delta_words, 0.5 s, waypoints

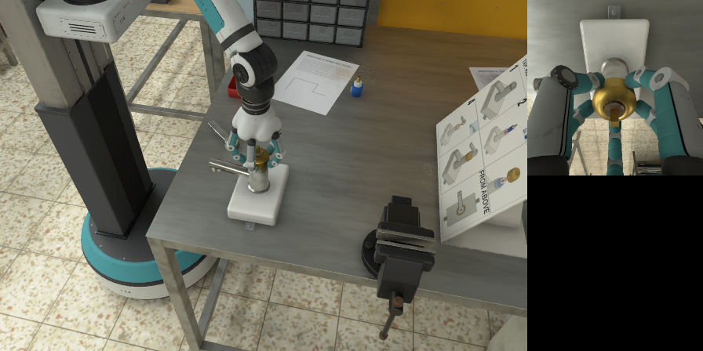R -29 734 722, 0 100 0, 38 0 -92, 52, tips 0 -34 147, 32 -11 147, 20 27 147, -20 28 147, -33 -11 147. Base. Camera 878, -2 74 67, 100 2 0

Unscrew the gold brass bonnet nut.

R right 0 ccw 54 close 19t500520490i471509485m483476485r518475485l530511484 B501501500
